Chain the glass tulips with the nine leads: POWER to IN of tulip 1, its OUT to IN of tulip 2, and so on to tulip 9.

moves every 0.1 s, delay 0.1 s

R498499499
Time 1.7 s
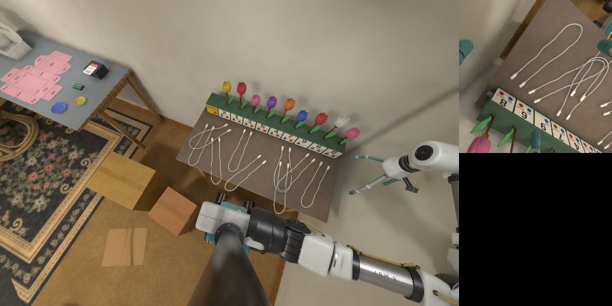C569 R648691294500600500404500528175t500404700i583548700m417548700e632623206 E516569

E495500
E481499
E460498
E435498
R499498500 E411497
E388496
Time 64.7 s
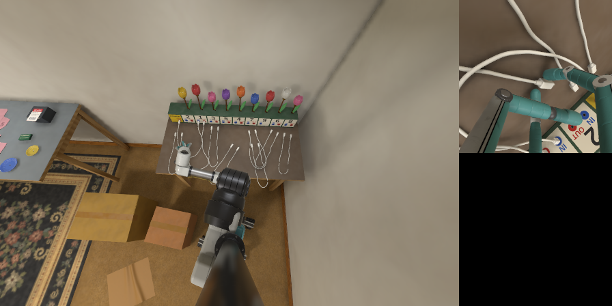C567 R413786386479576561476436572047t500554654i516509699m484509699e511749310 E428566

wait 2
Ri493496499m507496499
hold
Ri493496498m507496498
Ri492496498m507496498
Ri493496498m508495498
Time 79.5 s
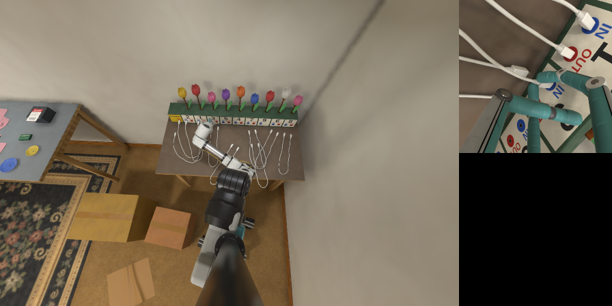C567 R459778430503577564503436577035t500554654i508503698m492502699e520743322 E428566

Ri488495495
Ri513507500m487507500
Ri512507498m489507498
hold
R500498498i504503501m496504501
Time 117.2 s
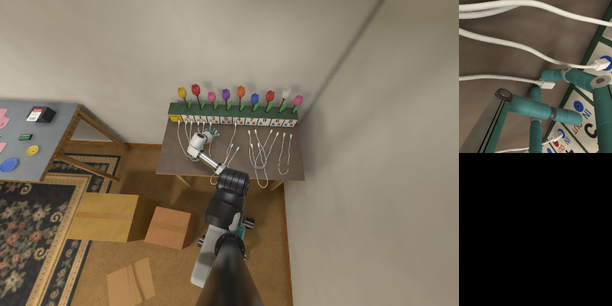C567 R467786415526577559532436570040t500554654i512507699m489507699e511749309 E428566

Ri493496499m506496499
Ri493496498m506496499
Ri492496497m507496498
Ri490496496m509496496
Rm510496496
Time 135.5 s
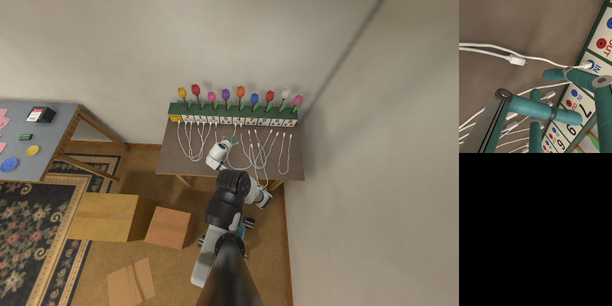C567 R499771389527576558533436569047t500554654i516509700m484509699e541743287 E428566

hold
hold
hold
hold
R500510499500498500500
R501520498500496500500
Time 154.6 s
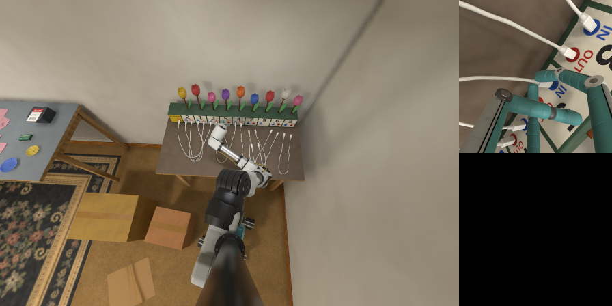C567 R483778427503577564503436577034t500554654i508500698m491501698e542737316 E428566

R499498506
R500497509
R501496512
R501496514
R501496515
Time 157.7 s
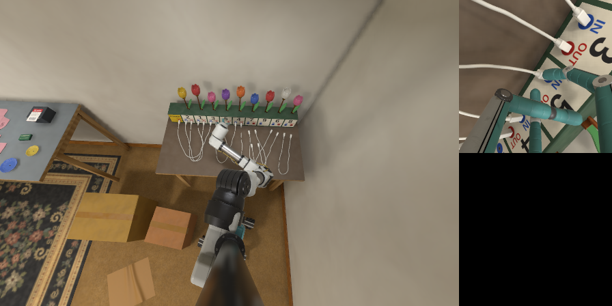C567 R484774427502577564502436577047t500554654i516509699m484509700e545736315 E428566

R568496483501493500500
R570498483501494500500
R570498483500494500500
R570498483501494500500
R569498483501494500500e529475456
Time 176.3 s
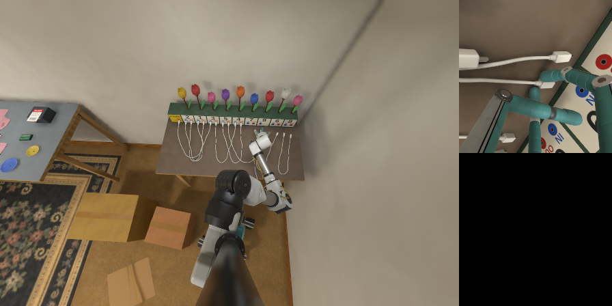C567 R557786416510577564511436576044t500554654i514508698m486507698e563729279 E428566

hold
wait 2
R498487499500502500500
R498474498500505500500
R501460497500509500500
R507456496500511500500
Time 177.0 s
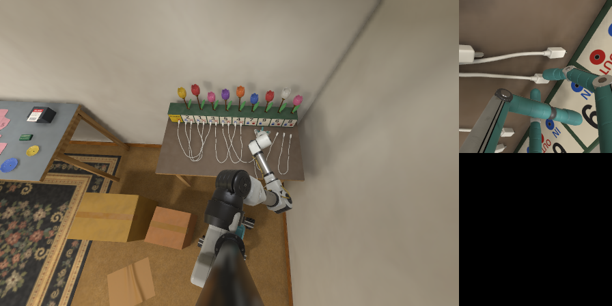C567 R557784416511577563513436576047t500554654i516509699m484509699e563729279 E428566

R524465495500513500500
R542479493500514500500
R555491492500514500500
R560497491500514500500e508494498
R554498492500513500500e507494499
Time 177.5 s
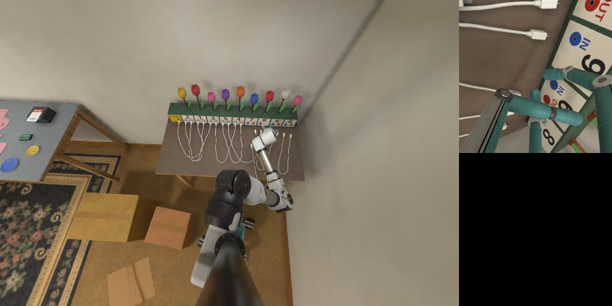C567 R571772414522577560527436572047t500554654i516509699m484509699e564728279 E428566

R544498493500511500500
R528498495
hold
hold
hold
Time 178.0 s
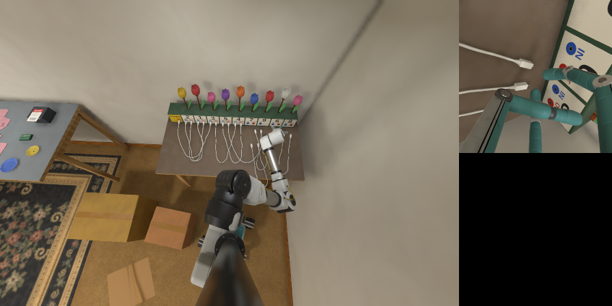C567 R586772411529577557535436568047t500554654i516509699m484509699e566725278 E428566

hold
R499499499
R499504499
R499513499
R499523500501501499500
R499530500
R498532500
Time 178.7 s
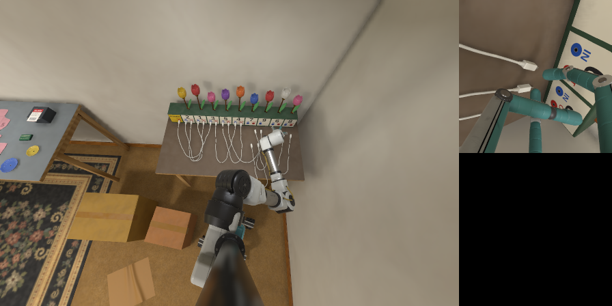C567 R586775411529577557535436568047t500554654i516509699m484509699e565727278 E428566

R498529500
R498522500
hold
R499505499
hold
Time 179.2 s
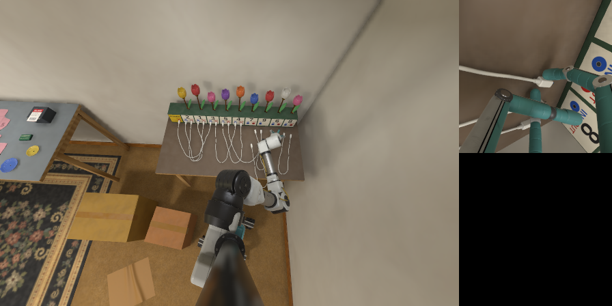C567 R586786412530576557535435567047t500554654i516509699m484509699e560731278 E428566

hold
hold
Ri496498501m504498501
Ri493496499m508496499
Ri492496498m508495498
Ri491495497m509494497
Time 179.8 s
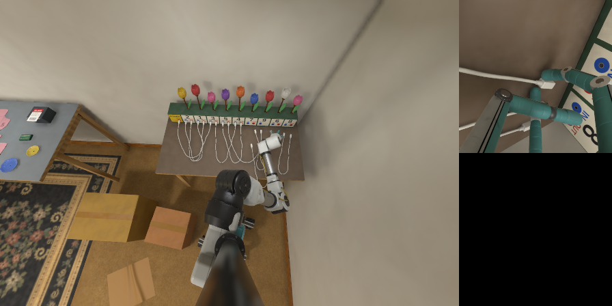C567 R586787412530576557535435567042t500554654i513507700m488507700e560731278 E428566

Ri491495496m509494496
Ri491495496m509494496
Ri490496496
Ri490497497m509495496
Ri490499497
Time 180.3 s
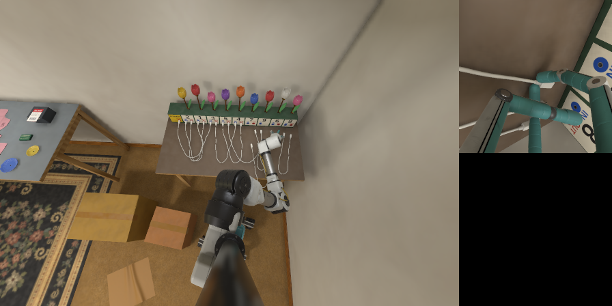C567 R586786412530576558535435567035t500554654i509503698m491504698e560731278 E428566

Ri489500497
Ri488501497
Rm510496496
Ri488501496m508496497
hold
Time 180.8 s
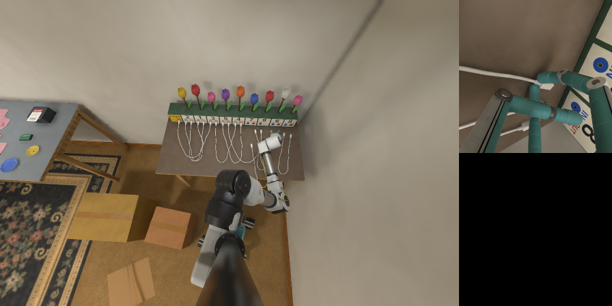C567 R586786412530576558535435567036t500554654i508505698m491504698e560731278 E428566

R496496499499496500500
R491490499499490500500
R483487500499484500500
R477488501500479500500
R471492502500477501500i493497498m507500498
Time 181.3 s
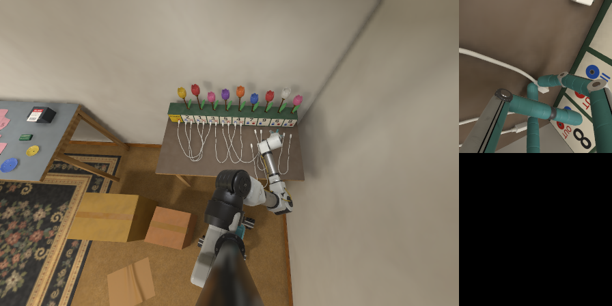C567 R583784412524577560527436571034t500554654i504507697m492500697e563728277 E428566

R469496503500476501500i493496498
R469501503500479501500
R472507503500486500500m506500498
R478510502500492500500i494496498
R486507501
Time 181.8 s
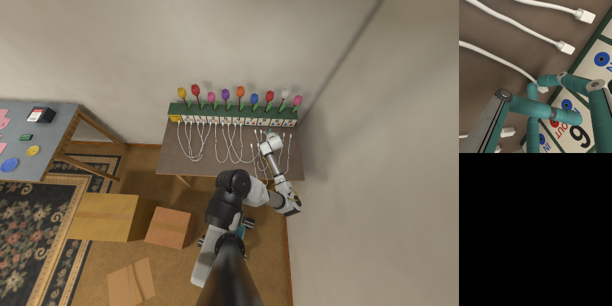C567 R570785413506577564507436576034t500554654i504506697m492499697e570720275 E428566

hold
hold
hold
R498500500
Ri504502499m496502499
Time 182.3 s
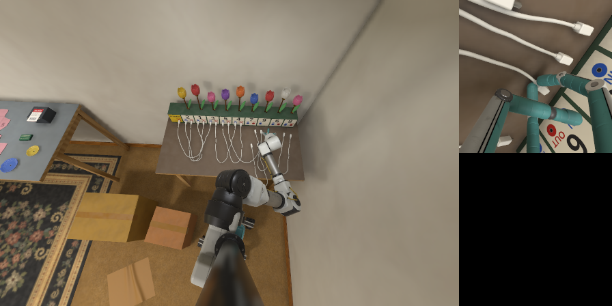C567 R568786414505577564506436576033t500554654i504506698m491500697e570721276 E428566

hold
Ri504502499m496502499
Ri505503500m495503500
Ri507503502m494505502
Ri506501502m497505502
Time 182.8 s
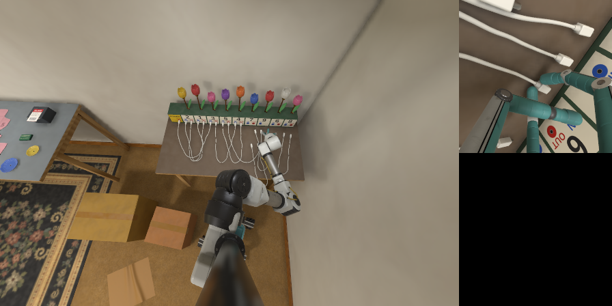C567 R568786414505577564506436577042t500554654i510509697m486503696e570721276 E428566

Ri504500502m500504502
Ri501499501m501502502
hold
hold
R499499499m501501500
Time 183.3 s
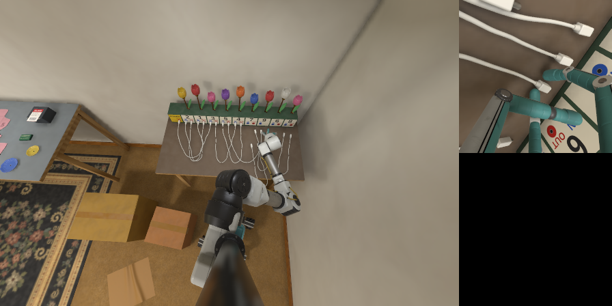C567 R568786414505577564506436577047t500554654i515509699m484508699e570721276 E428566

hold
hold
hold
hold
R499496499
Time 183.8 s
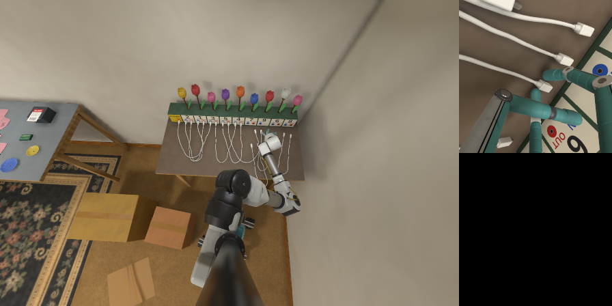C567 R568786414505577564506436577046t500554654i515509699m485509699e570721276 E428566

R499486499500498500500
R499473498500495500500e508492501
R495460499500491500500e506494500
R487456499500489500500e499501502
R469465504500487500500e492509508
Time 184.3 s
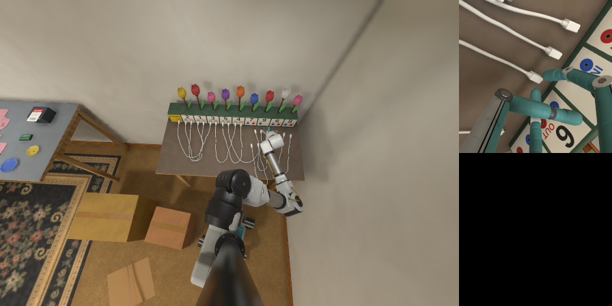C567 R567778413501577564502436577046t500554654i515509699m485509699e571719275 E428566

R453480507500487500500e490512515
R447491510500488500500e492512518
R452497509500490500500
R468498505500493500500
hold
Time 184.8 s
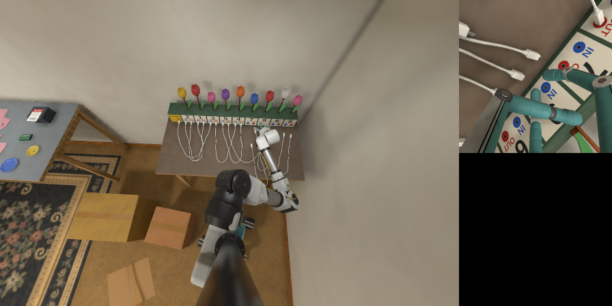C567 R550772416491577563489436576046t500554654i515509699m485509699e569723278 E428566

hold
hold
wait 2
R499509500
R498519500
R498529499
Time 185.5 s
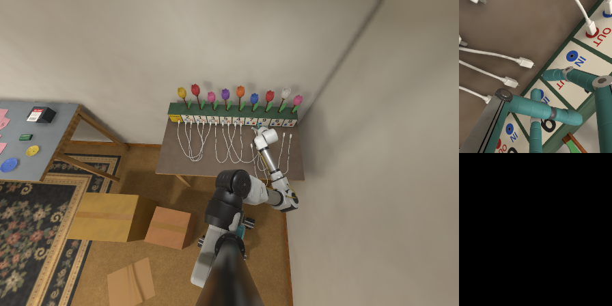C567 R548772417489577563487436576046t500554654i515509699m485509699e569723280 E428566

R498533499501501499500
R499531499
R499527499
R499517499
R499508499500500500500
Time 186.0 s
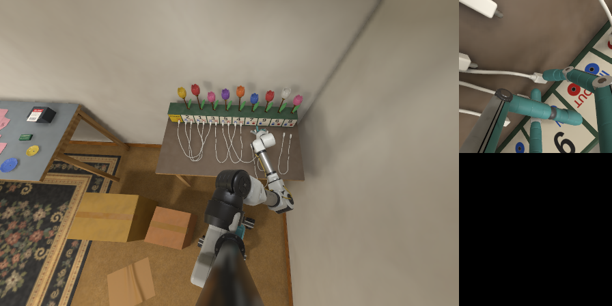C567 R547783417490576564488435575046t500554654i515509699m485509699e564728278 E428566

R499502499
hold
hold
Ri495496500m505496500
Ri493495499m507495499
Ri493495498m508495498
